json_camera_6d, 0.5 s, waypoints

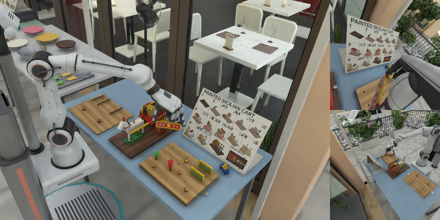R 23 57 1374, -3 82 57, 98 12 -12, 90, tips 21 -10 177, 22 138 179, 9 64 89, -14 60 80, -31 59 72. Base. Camera 1048, 3 -81 -59
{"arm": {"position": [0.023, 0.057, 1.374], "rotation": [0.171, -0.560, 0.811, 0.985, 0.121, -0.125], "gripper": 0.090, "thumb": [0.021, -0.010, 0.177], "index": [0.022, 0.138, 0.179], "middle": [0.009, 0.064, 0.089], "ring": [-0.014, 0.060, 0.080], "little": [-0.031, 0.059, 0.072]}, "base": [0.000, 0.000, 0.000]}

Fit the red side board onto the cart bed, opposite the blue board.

{"arm": {"position": [-0.001, -0.004, 1.458], "rotation": [-0.379, -0.550, 0.744, 0.925, -0.202, 0.322], "gripper": 0.074, "thumb": [0.022, 0.006, 0.180], "index": [0.022, 0.128, 0.181], "middle": [0.009, 0.064, 0.089], "ring": [-0.015, 0.061, 0.080], "little": [-0.031, 0.059, 0.072]}, "base": [0.000, 0.000, 0.000]}
